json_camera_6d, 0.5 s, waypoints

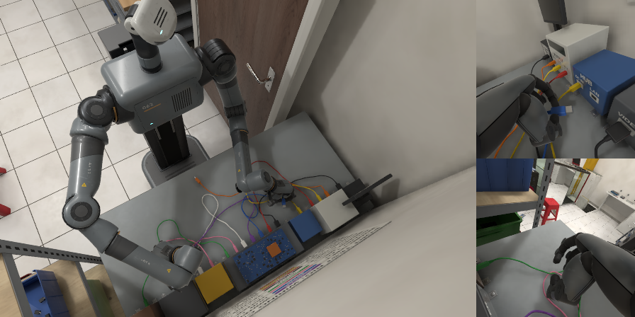R -276 378 1139, -15 56 81, -84 -51 20, 10, tips 17 28 107, 26 65 109, 6 44 75, -13 40 66. L 191 179 1327, 5 64 77, -91 34 -22, 2, tips 15 -33 107, 25 -58 110, 6 -45 63, -14 -42 56. Base. Camera 1342, 7 -35 -93
{"right": {"position": [-0.276, 0.378, 1.139], "rotation": [-0.525, 0.650, -0.550, -0.837, -0.512, 0.195], "gripper": 0.010, "thumb": [0.017, 0.028, 0.107], "index": [0.026, 0.065, 0.109], "middle": [0.006, 0.044, 0.075], "ring": [-0.013, 0.040, 0.066]}, "left": {"position": [0.191, 0.179, 1.327], "rotation": [0.401, 0.692, -0.600, -0.915, 0.339, -0.221], "gripper": 0.002, "thumb": [0.015, -0.033, 0.107], "index": [0.025, -0.058, 0.110], "middle": [0.006, -0.045, 0.063], "ring": [-0.014, -0.042, 0.056]}, "base": [0.000, 0.000, 0.000]}

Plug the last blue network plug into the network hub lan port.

{"right": {"position": [-0.276, 0.378, 1.139], "rotation": [-0.526, 0.650, -0.549, -0.836, -0.512, 0.195], "gripper": 0.010, "thumb": [0.017, 0.028, 0.108], "index": [0.025, 0.065, 0.108], "middle": [0.006, 0.044, 0.075], "ring": [-0.013, 0.041, 0.066]}, "left": {"position": [0.198, 0.211, 1.331], "rotation": [0.689, 0.516, -0.509, -0.708, 0.629, -0.321], "gripper": 0.000, "thumb": [0.022, -0.060, 0.090], "index": [0.023, -0.033, 0.088], "middle": [0.006, -0.045, 0.063], "ring": [-0.013, -0.042, 0.056]}, "base": [0.000, 0.000, -0.001]}
